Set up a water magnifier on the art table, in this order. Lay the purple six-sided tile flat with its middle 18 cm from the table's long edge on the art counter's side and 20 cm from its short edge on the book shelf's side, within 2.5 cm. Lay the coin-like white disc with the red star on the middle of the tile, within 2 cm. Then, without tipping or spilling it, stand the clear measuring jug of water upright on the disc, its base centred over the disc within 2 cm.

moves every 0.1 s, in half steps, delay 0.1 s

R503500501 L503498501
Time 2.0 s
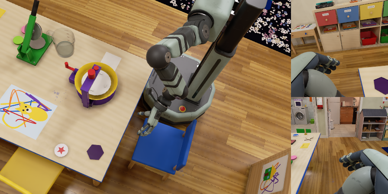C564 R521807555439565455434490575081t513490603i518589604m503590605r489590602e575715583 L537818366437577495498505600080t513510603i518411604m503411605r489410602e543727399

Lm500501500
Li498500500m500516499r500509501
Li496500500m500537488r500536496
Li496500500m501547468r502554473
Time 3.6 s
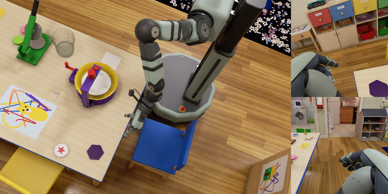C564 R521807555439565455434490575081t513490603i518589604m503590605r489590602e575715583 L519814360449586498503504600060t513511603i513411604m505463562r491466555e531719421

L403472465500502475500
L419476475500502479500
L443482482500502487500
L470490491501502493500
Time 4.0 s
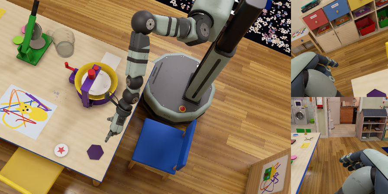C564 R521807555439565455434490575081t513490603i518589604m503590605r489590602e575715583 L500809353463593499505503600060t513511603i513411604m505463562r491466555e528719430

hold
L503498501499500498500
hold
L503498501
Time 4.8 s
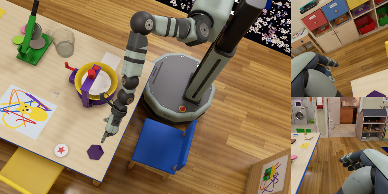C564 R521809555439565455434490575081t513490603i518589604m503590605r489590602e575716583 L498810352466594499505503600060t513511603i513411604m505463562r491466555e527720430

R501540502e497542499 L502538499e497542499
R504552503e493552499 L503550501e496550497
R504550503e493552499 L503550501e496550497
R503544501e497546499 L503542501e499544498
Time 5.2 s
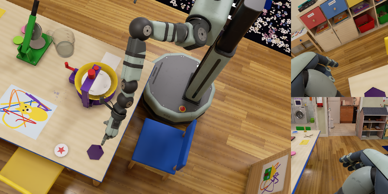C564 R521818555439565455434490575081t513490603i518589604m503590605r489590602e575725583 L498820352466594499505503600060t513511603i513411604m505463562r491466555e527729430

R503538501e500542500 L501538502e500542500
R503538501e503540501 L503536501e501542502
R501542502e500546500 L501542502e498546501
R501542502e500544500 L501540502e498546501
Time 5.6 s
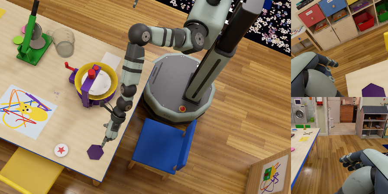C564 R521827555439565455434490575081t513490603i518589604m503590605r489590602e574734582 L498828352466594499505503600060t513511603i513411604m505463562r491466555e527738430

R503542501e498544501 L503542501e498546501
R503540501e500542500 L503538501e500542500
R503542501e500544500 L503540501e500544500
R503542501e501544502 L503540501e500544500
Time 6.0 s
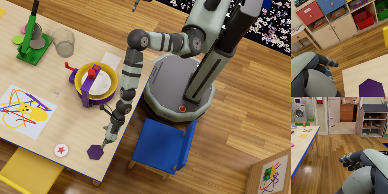C564 R521836555439565455434490575081t513490603i518589604m503590605r489590602e574743582 L498837352466594499505503600060t513511603i513411604m505463562r491466555e527747430

R503542501e501544502 L503540501e498546501
R502544504e498546501 L501542502e498546501
R502542504e500544500 L501540502e500544500
R503542501e500544500 L502542499e500544500
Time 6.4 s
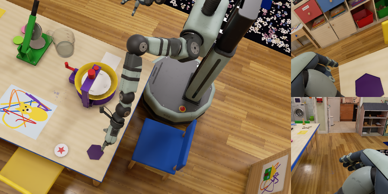C564 R521845555439565455434490575081t513490603i518589604m503590605r489590602e574752583 L498847352466594499505503600060t513511603i513411604m505463562r491466555e527756430

R502540499e500544500 L502540499e500546500
R503542501e500544500 L503540501e498546501
R501538502e503540501 L501536502e499542503
R503530501e508532503 L503528501e502536504
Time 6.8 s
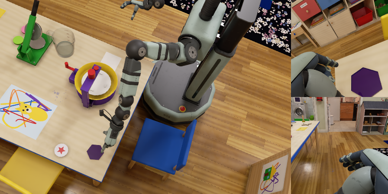C564 R521854555439565455434490575081t513490603i518589604m503590605r489590602e574761582 L498856352466594499505503600060t513511603i513411604m505463562r491466555e527765430

R503516501e508520503 L503514501e502524504
L503504501
hold
hold
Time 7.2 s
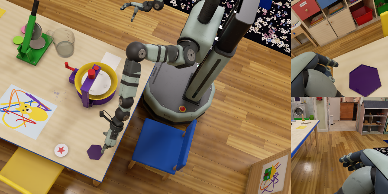C564 R521857555439565455434490575081t513490603i518589604m503590605r489590602e576765583 L498858352466594499505503600060t513511603i513411604m505463562r491466555e527770430

hold
hold
L494514492
L484532482
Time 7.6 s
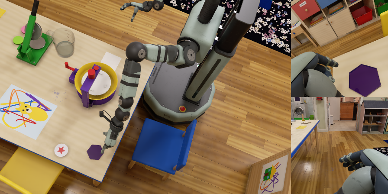C564 R521857555439565455434490575081t513490603i518589604m503590605r489590602e576765583 L498859352466594499505503600060t513511603i513411604m505463562r491466555e527770430

L471552470
L466564466501502502500
L472566472
L482558482
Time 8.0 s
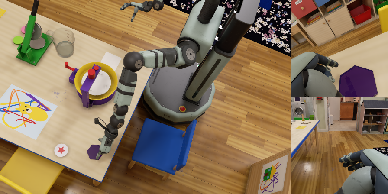C564 R521857555439565455434490575081t513490603i518589604m503590605r489590602e576765583 L491870346466594500506502600060t513511603i513411604m505463562r491466555e525779424

L490542494
L497528499
L501516502
L500516504
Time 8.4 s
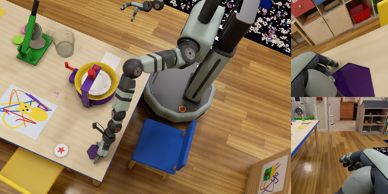C564 R521857555439565455434490575081t513490603i518589604m503590605r489590602e576765583 L490877344465594500506502600063t514513602i513411604m505463562r491466555e525787419

Lt498496501
hold
Lt498494502i500502501
L498510505t498491503i500505502
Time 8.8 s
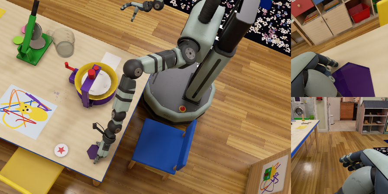C564 R521857555439565455434490575081t513490603i518589604m503590605r489590602e575765583 L490877344465594501507502600064t515514602i513411604m505463562r491466555e525787418

L499506507t498488503i500509502
L499504507t498486502i499512501
Li499511501
L501508502t499487501i499512500
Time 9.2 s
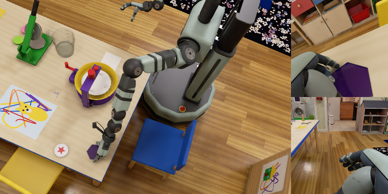C564 R521857555439565455434490575081t513490603i518589604m503590605r489590602e576765583 L489877344465594501507502600057t513510603i513417605m505463562r491466555e525786419

Lt499485501i500507500
Lt498495501i500503501
Lt498491502i500507502m500500498r500500498
L502508499m500500497
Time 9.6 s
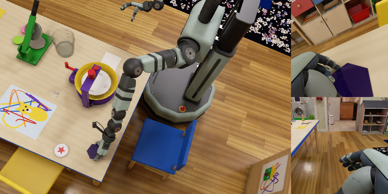C564 R521857555439565455434490575081t513490603i518589604m503590605r489590602e576765583 L489877345465594501507502600051t514507604i513421605m505463562r491466555e525786419

L501496502i500507501r500500497
L499484503499502498500m500500497
L492468511497512499500
L485460524498522501500t500491501m500500497r500500498
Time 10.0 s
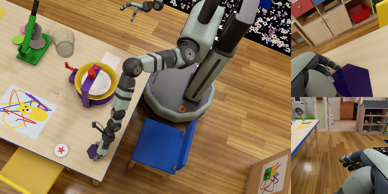C564 R521857555439565455434490574081t513490603i518589604m503590605r489590602e576765583 L489875345466594500508502600051t512506604i512421606m505463559r491466552e525785420

L476468533498532501500
L470484538500538500500
L467494540500540500500t501492501r500499499e496506505
L467496540500540500500
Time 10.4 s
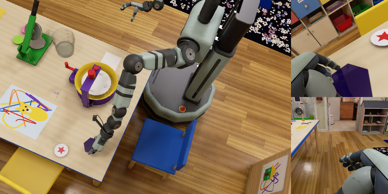C564 R521857555439565455434490575081t513490603i518589604m503590605r489590602e576765583 L483870352467594508531503595050t513505604i512421606m505463556r491466550e525781422

L469498539500540500500
L469498539501540502500
L469500539501540502500
L469502539500540500500
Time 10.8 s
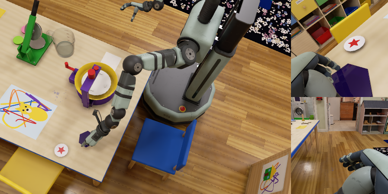C564 R521857555439565455434490575081t513490603i518589604m503590605r489590602e576765583 L476870360470594517557503582050t513505604i512421606m505463556r491465550e525783421

L471510535500536500500
L476518531500530500500
L485526519500518500500
L493526508501508502500
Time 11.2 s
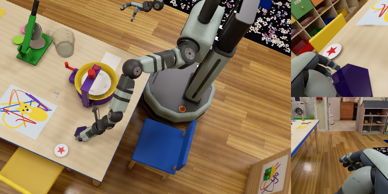C564 R521857555439565455434490575081t513490603i518589604m503590605r489590602e576765583 L470873367476594524575502567050t513505604i512421606m505463556r491465550e525787419

L499516503501502502500
Lt499493501
Li500504500
hold
Lt499497501i500503500
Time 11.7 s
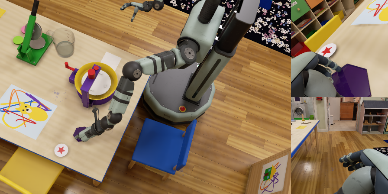C564 R521857555439565455434490575081t513490603i518589604m503590605r489590602e576765583 L469876368475594524576503565045t513502605i513424606m505463556r491465550e525790417

Lt500499500i500501500
Lt500501500i500500501
Li500499501
Lt500501500i500499500
Lt500501500i499498500
Lt500503500i499496500
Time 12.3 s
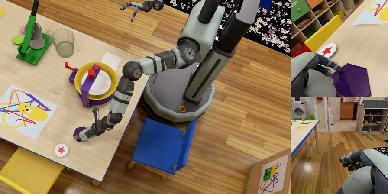C564 R521857555439565455434490575081t513490603i518589604m503590605r489590602e576765583 L470876368475594524576503565047t513503605i513424606m505463556r491465550e525790417

Lt500506499i499490498m500500502r500500502
Lt499506499i499486496m500500504r500501503
Li499487496m500500504r500501504
Li499489495m500500504r500501503
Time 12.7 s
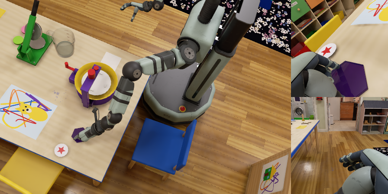C564 R521857555439565455434490575081t513490603i518589604m503590605r489590602e576765583 L469876368475594524576503565057t513509604i513415605m505464559r491466552e525790417

Lt500501500i499492497r500500502
Lr500500502
hold
Li500501501
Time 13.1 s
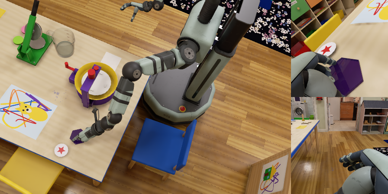C564 R521857555439565455434490575081t513490603i518589604m503590605r489590602e576765583 L470877367476594525576503565064t513510603i512405601m505464562r491466555e525790417

L501494502i501504502
L503488501i501506503
L502474499
L503458496500498500500
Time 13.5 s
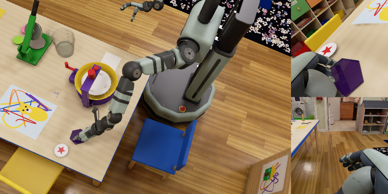C564 R521857555439565455434490575081t513490603i518589604m503590605r489590602e576765583 L470874367476594525576502565061t513510603i513410603m505464562r491466556e525789418

L497448490502488504500
L491448482504476507500
L485466476505466509500
L483484475507464510500
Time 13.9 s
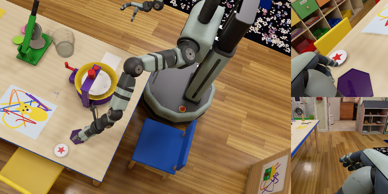C564 R521857555439565455434490575081t513490603i518589604m503590605r489590602e576765583 L468866365470593523568504573061t513511603i513410604m505464562r491466556e526783419

L481496476507462510500
L478498475506462511500
L479496477506462511500e491512509
L481498476506462511500
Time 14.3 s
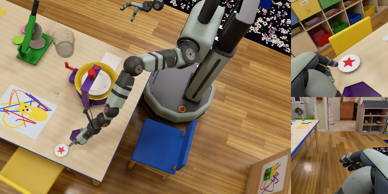C564 R521857555439565455434490575081t513490603i518589604m503590605r489590602e576765583 L463865358457589517542503591061t513511603i513410604m505464562r491466556e525783420

L479498477506462511500
L482498478507462510500
L483498480507466510500
L486498482505470509500
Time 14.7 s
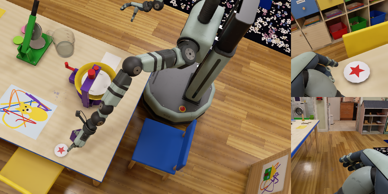C564 R521857555439565455434490575081t513490603i518589604m503590605r489590602e576765583 L459865354448585509519501598061t513511603i513410604m505464562r491466556e525785421

L491498487503480505500
L495498494502488504500
hold
hold
